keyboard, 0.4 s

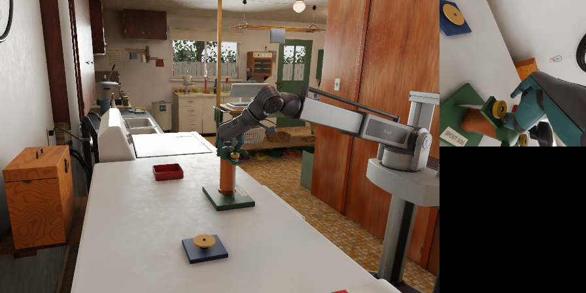R 26 284 1022, -15 88 46, -95 1 -32, 19, tips 14 20 122, 16 73 123, 6 36 87, -9 31 78, -19 32 71. Base. Camera 1414, 0 25 97, 100 -2 0

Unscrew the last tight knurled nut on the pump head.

> d6 r25 s2 k5 q3 l2 x1 thumb 1 0 0
